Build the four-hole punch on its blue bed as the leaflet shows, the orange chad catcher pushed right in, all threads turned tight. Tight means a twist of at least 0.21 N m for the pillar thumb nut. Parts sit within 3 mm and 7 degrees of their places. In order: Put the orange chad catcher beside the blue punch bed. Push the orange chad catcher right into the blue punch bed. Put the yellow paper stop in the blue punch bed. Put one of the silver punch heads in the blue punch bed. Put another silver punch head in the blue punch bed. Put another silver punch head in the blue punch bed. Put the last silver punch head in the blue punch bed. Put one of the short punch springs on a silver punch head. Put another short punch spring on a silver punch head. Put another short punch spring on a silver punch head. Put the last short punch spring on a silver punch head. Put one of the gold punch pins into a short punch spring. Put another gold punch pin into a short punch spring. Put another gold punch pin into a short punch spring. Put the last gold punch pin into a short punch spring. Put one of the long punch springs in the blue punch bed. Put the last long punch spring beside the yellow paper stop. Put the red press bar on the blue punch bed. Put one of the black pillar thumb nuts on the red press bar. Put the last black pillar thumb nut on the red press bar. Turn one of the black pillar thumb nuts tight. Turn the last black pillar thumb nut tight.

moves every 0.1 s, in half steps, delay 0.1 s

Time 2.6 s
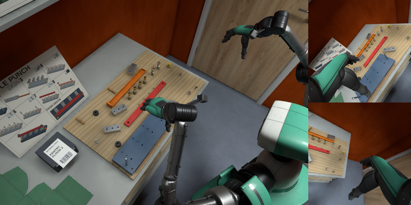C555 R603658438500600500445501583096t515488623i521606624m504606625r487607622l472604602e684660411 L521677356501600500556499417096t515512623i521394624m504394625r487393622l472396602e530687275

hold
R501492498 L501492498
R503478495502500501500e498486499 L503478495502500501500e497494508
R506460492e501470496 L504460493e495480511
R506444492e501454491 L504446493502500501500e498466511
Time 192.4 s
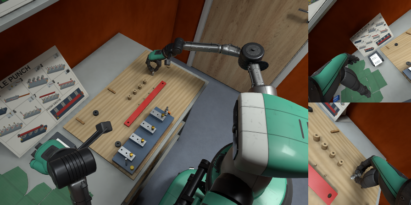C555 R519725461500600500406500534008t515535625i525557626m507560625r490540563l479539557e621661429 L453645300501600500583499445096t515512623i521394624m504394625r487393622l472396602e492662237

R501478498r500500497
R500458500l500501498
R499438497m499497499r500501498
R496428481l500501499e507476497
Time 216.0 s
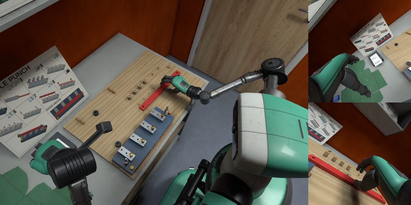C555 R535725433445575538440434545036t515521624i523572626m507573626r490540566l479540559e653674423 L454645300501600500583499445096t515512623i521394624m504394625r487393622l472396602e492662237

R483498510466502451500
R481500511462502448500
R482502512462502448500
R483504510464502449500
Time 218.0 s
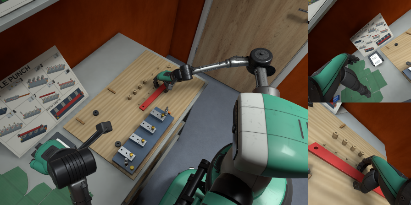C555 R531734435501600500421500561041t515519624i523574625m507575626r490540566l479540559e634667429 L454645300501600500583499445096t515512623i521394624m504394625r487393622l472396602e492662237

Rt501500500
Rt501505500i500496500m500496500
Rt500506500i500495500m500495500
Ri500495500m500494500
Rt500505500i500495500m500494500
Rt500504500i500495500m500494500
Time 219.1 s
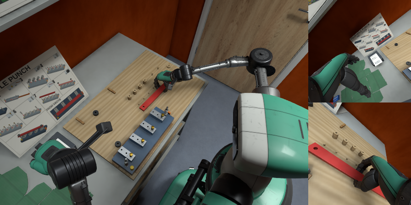C555 R531734435501600500421501561026t515525624i523566625m506566625r490540565l479540559e633667429 L454645300501600500583499445096t515512623i521394624m504394625r487393622l472396602e492662237

Ri498485495r500500497l501500497
Ri498484495m499485494r500500497
R500498500l501501498
R500494500r500500497l500500498
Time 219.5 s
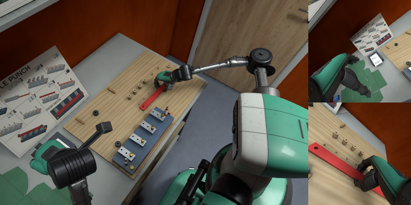C555 R531734435501600500421500561024t515526624i523565625m506565625r490540561l479540555e633667429 L454645300501600500583499445096t515512623i521394624m504394625r487393622l472396602e492662237

R500486500
R500478500r500501497l500500498
R500474500
R500480500
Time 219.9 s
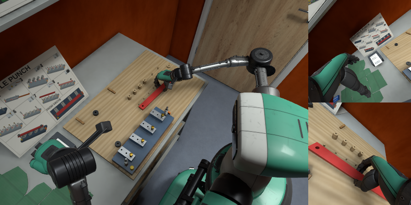C555 R531733435501600500421500561024t515526624i523566625m505565625r490540558l479540553e634667429 L453645300501600500583499445096t515512623i521394624m504394625r487393622l472396602e492662237

R500490500t503531488r499501499l500501499
hold
hold
R501488498t502531488r500502499l500501499
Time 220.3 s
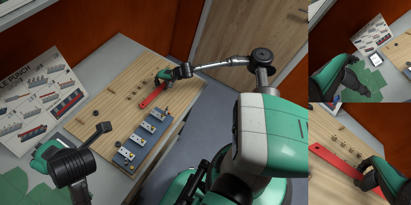C555 R531731435501600500421500561024t515526624i523566625m505565625r490541557l478541552e634667429 L453645300501600500583499444096t515512623i521394624m504394625r487393622l472396602e492662237

R501474498
R499456494
R496444488
R494440469
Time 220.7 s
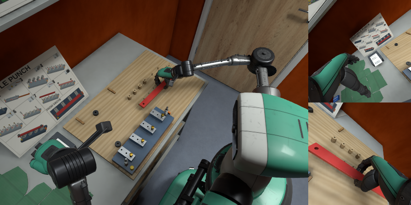C555 R531727435501600500421500561024t514527624i523566625m505566625r490543556l478542551e635666428 L453645300501600500583499445096t515512623i521394624m504394625r487393622l472396602e492662237

R490442450
R485454430500498500500e473476501
R482464416500496500500e467474502
R479470409e456474502
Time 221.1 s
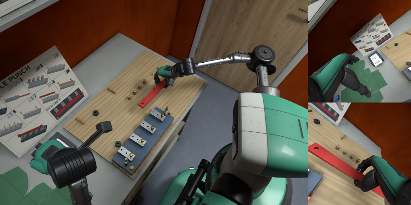C555 R529716426501600500421500561024t514527624i523566625m505566625r490543556l478542551e632663429 L453645300501600500583499445096t515512623i521394624m504394625r487393622l472396602e492662237

R480476407e448476502
R478474408499498502500e445474497
R479474406497496501500
R480474407498496499500
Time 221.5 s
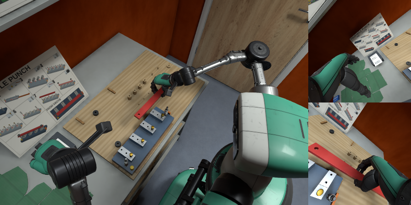C555 R524711408500600501420500560024t514527624i523566625m505566625r490543556l478542551e623657429 L453645300501600500583499445096t515512623i521394624m504394625r487393622l472396602e492662236

R480472407500496500500
R479472409500496500500e430470482
R480472407e431464478
R479472409500498500500e426464470
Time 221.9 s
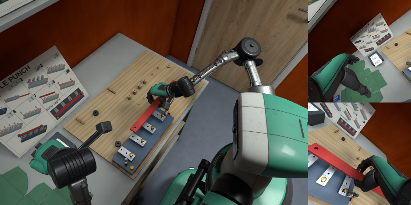C555 R520706389500600500418500557024t514527624i523566625m505566625r490543556l478542551e609652426 L453645300501600500583499445096t515512623i521394624m504394625r487393622l472396602e492662237

R480474407500496500500e427472468
R479476409e428474464
R481480413497496501500e435476461
R484496427e444484465
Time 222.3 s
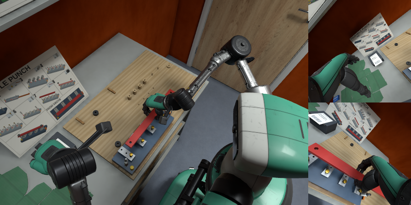C555 R515701371500600501417500556024t514527624i523566625m505566625r490543556l478542551e594646420 L453645300501600500583499445096t515512623i521394624m504394625r487393622l472396602e492662237

R490514447e456496473
R495522472
R499522490
R500512500
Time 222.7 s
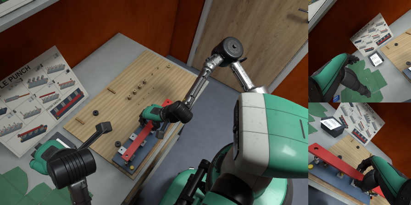C555 R513703359500600500416500555024t514527624i523566625m505566625r490543556l478542551e584645414 L453645300501600500583499445096t515512623i521394624m504394625r487393622l472396602e492662236

hold
hold
hold
R501502498501502498500
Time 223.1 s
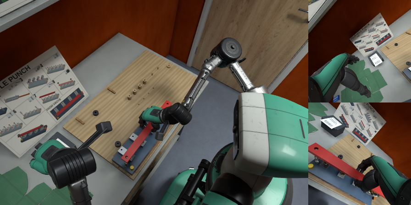C555 R513705360500600500416500555024t514527624i523566625m505566625r490543556l478542551e584645415 L453645300501600500583499445096t515512623i521394624m504394625r487393622l472396602e492662236

R501508498503504499500
R500512500
R500512500
R501510498
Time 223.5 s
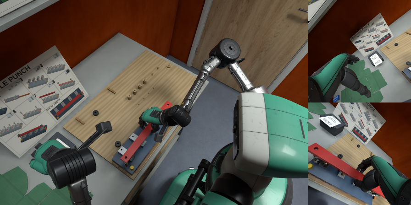C555 R513707360500600501417500556024t514527624i523566625m505566625r490543556l478542551e583646414 L453645300501600500583499445096t515512623i521394624m504394625r487393622l472396602e492662236

R501508498
R500506500
R502504501
hold
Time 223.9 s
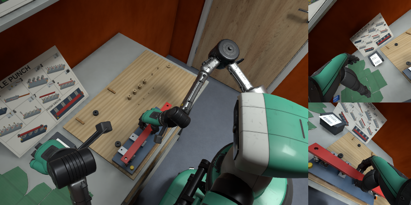C555 R512709360500600501417500556024t514527624i523566625m505566625r490543556l478542551e583646414 L453645300501600500583499445096t515512623i521394624m504394625r487393622l472396602e492662236

hold
hold
R501504498498500499500
R499510497
R501516498
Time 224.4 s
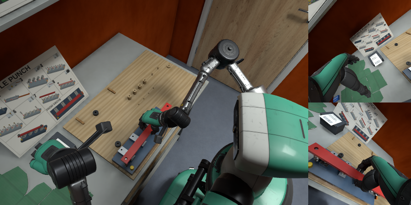C555 R513710359501600500417501556024t514527624i523566625m505566625r490543556l478542551e583647414 L453645300501600500583499445096t515512623i521394624m504394625r487393622l472396602e492662236

R500516500
R500516500
R500512500
hold
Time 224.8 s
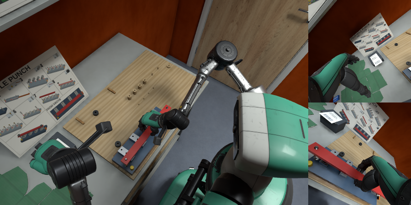C555 R513714359501600500417501556024t514527624i523566625m505566625r490543556l478542551e581649414 L453645300501600500583499445096t515512623i521394624m504394625r487393622l472396602e492662236

hold
hold
R501500498t501519494i499490497m500490496
Rt500503499i500498499m500498499
Rt500499500i500501500m500501500
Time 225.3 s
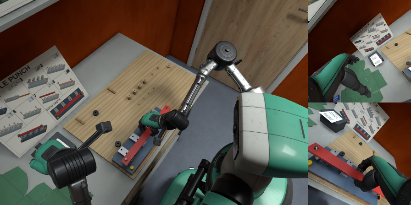C555 R513714359501600500417501556025t514526624i523566625m505566625r490543556l478542551e581649414 L453645300501600500583499445096t515512623i521394624m504394625r487393622l472396602e492662236

R502500501t500499500i500502500m500502500
Rt500499500i500502500m500502500
Rt500498500i500502500m500502500
Rt500493500i500507500m500506500r500499502l500499502
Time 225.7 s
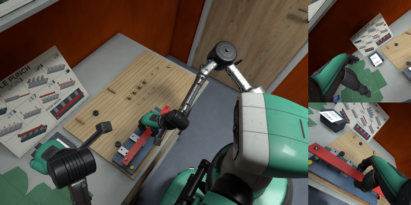C555 R513714359501600500417501556030t514524624i523568625m505568625r490543556l478542551e582649414 L453645300501600500583499445096t515512623i521394624m504394625r487393622l472396602e492662236

Rt501494500m500506500r500499504l500499503
Rt501497500m501505500r500497504l501498506
Ri501501500m501502500r500499506l501499504
R500494500r500500504l500500503
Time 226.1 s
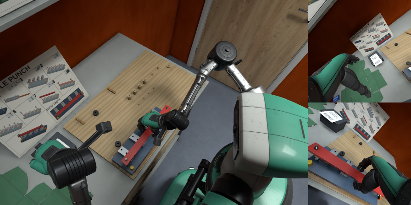C555 R513714359501600500417501556041t515518624i523575625m506575626r490540561l478540556e582649414 L453645300501600500583499445096t515512623i521394624m504394625r487393622l472396602e492662236

R500482500r500501503l500500502e503484495
R494466501r500500502e507480497
R483448508500498500500e506480494
R459452521500496500500r500500502l501500501e504490498
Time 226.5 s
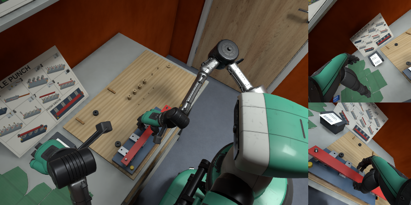C555 R511708360501600500417501556041t515518624i524575625m506575626r490541565l478540558e583646414 L454645300501600500583499445096t515512623i521394624m504394625r487393622l472396602e492662236

R428476539500492500500r500499501e493502496
R404510549500490500500l500499501e481522497
R393528556500488500500l500499501e474528492
R392536557502488501500
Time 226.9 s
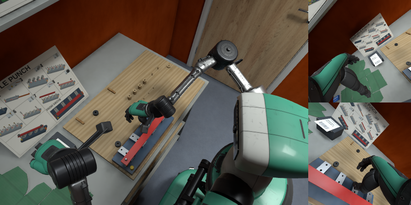C555 R494708369502600500414502550041t515518624i524575625m506575626r490540566l478539559e579649413 L454645300501600500583499445096t515512623i521394624m504394625r487393622l472396602e492662236

R392536557501488503500
R393536556501486503500
R393536556501486503500e455540470
R392536557501488503500e450540459
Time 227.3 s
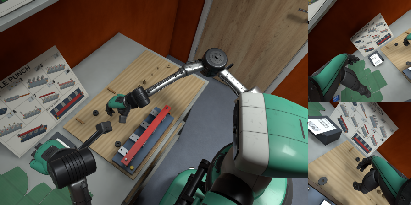C555 R475714379502600500410502543041t515519624i524575625m506575626r490540566l479539560e573655410 L453645300501600500583499445096t515512623i521394624m504394625r487393622l472396602e492662236

R392536557501488503500e442546447
R399540553501488503500e443550438
R416546542502490504500
R441548530502494504500
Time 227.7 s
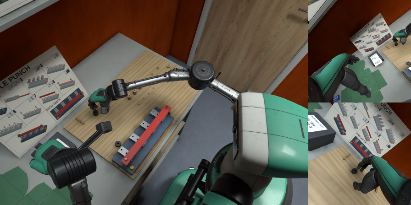C555 R455721390502600500407501535041t515519624i524575625m506575626r490540566l479539560e562664400 L453645300501600500583499445096t515512623i521394624m504394625r487393622l472396602e492662236

R468544515
R489532505
hold
R500504500
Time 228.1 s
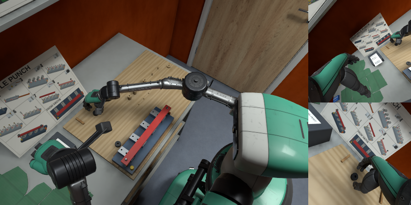C555 R449729394500600501406500534041t515519624i524575625m506575626r490540566l479539560e556671391 L453645300501600500583499445096t515512623i521394624m504394625r487393622l472396602e492662236

hold
hold
R501500498
hold
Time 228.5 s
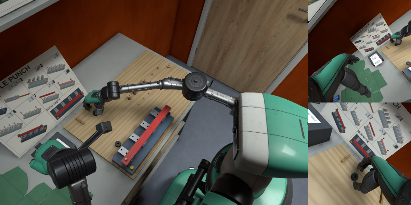C555 R449729394500600501406500534041t515519624i524575625m506575626r490540566l479539560e557671391 L453645300501600500583499445096t515512623i521394624m504394625r487393622l472396602e492662236

R500502500
R500510500500498500500
R503520499
R503522499
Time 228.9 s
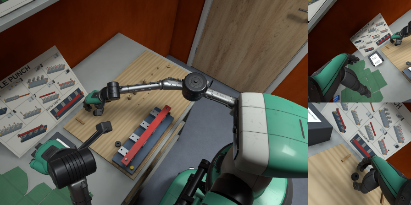C555 R449731393500600501406500533041t515519624i524575625m506575626r490540566l479539560e556672391 L454645300501600500583499445096t515512623i521394624m504394625r487393622l472396602e492662236

R501518498
R500510500
hold
hold
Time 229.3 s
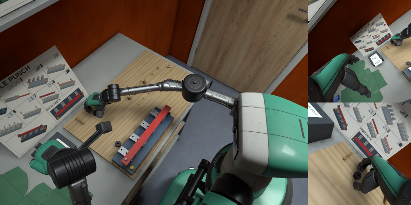C555 R449734393500600501406500533041t515519624i524575625m506575626r490540566l479539560e557674391 L453645300501600500583499445096t515512623i521394624m504394625r487393622l472396602e492662236

hold
Rt500504500i500495500m500495500
hold
Rt500504500i500495500m500494500
Rt500504500i500495500m500494500
Ri500495500m500494500
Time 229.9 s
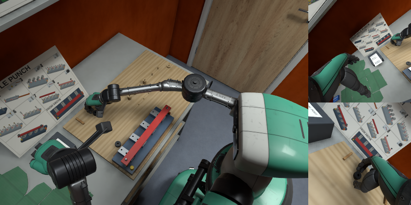C555 R449734393500600501406500533031t515523624i524569625m506569626r490540566l479539560e557674391 L453645300501600500583499445096t515512623i521394624m504394625r487393622l472396602e492662236

Rt500503500i500495500m500494500
Rt500504500i500495500m500494500
Ri500495500m500494500
Rt500499500m500499499
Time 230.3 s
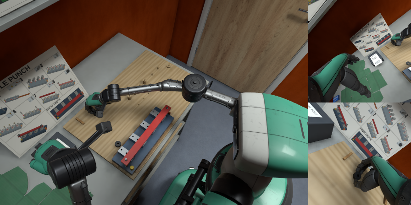C555 R449734393500600501406500533023t515525624i524564626m506563626r490540566l479539560e557674391 L453645300501600500583499445096t515512623i521394624m504394625r487393622l472396602e492662236

Rt500506499i499498499m500497498l500500499
Rt501512497i499497498m500495497r500501498l501500498
Rt502517496i499495498m499493498r500500497l501500497
R500494500i499494498m499493497r500500497
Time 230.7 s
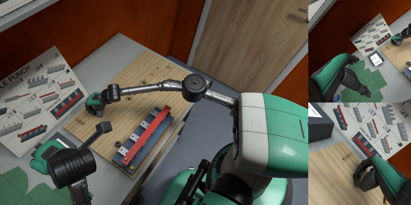C555 R449734393500600501406500533021t515525624i524562625m507561625r490540565l479539559e557674391 L453645300501600500583499445096t515512623i521394624m504394625r487393622l472396602e492662236

R501482498i499493498r500500497l501500497
R506464499500494500500r500500497
R514448500500482500500t501514496r500500497l500501498
R531444501500466500500r500500497l500500498
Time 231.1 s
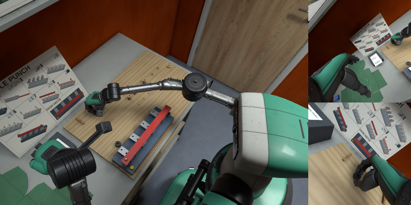C555 R450729393500600501405500530020t515527624i524562625m506561625r490540561l479539555e558671394 L453645300501600500583499445096t515512623i521394624m504394625r487393622l472396602e492662236

R546450500500448500500e548480568
R558462500500434500500r500501498l500501498e552492569
R562472501498428499500e552506559
R565478500498424499500e545516547
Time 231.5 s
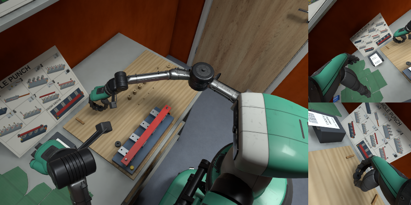C555 R457721393500600502400500500020t515527624i524562625m506561625r491540558l479540553e565669404 L454645300501600500583499444096t515512623i521394624m504394625r487393622l472396602e492662236

R566482499498424499500t500514496r499501499l500501499
R564482497498424499500
R564484497498424499500
R565482500498422499500r500501499l500501499
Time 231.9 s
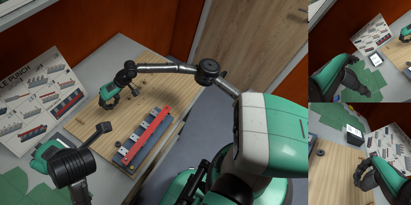C555 R472716392499600501417500445020t515527624i524562625m506561625r490541557l478541551e574673413 L454645300501600500583499445096t515512623i521394624m504394625r487393622l472396602e492662236

R566484499498422499500
R566482499498424499500e500498500
R566484499499424497500e493492496
R565480500499424497500e491490492
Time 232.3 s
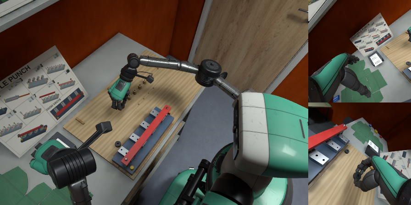C555 R483713392499600500450499413020t515527624i524562625m506561625r490542556l478542551e575674413 L453645300501600500583499445096t515512623i521394624m504394625r487393622l472396602e492662236

R564482497499424497500e488492489
R564480497501424498500
R566482499501424498500
R566482499499424497500
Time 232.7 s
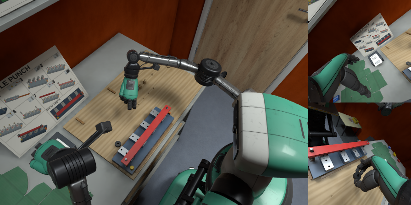C555 R496709392499600500500500400020t515527624i524562625m506561625r490542556l478542551e574672412 L453645300501600500583499444096t515512623i521394624m504394625r487393622l472396602e492662236

R566482499499424497500e498484499
R564482497499424497500e503468502
R564482497501424498500e510452507
R566482499501422498500e516430506
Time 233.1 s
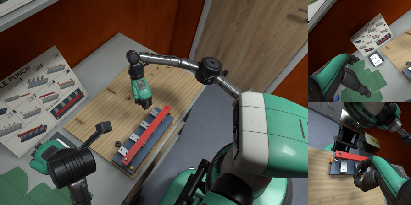C555 R510705391500600499556500417020t515527624i524562625m506561625r490542556l478542551e575666413 L453645300501600500583499445096t515512623i521394624m504394625r487393622l472396602e492662236

R568482500499424497500e522412503
R568480500499424497500e526408498
R567484501499426497500e528416495 Le500500500
R562488501501428498500e526430493
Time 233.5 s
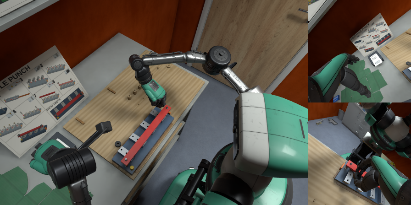C555 R522702391500600499587500450020t515527624i524562625m506561625r490542556l478542551e579653414 L453645300501600500583499445096t515512623i521394624m504394625r487393622l472396602e492662236

R558500500501434498500e524456500
R546512500501446498500e521478504
R526524501499468497500
R512526501
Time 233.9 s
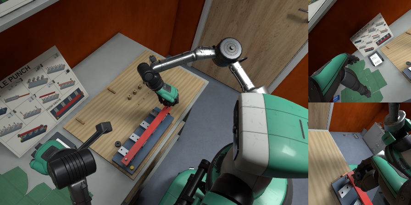C555 R533701391500600499600500493020t515527624i524562625m506561625r490542556l478542551e585643414 L453645300501600500583499445096t515512623i521394624m504394625r487393622l472396602e492662237

R504518501501498498500
hold
hold
hold
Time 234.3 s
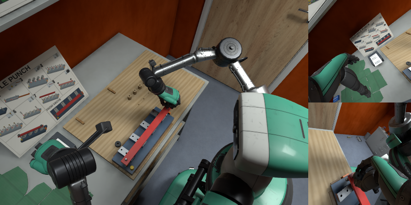C555 R535705391501600500600499499020t515527624i524562625m506561625r490542556l478542551e585644415 L453645300501600500583499445096t515512623i521394624m504394625r487393622l472396602e492662237

R500504500
R500510500497500501500
R503512499
R503510499
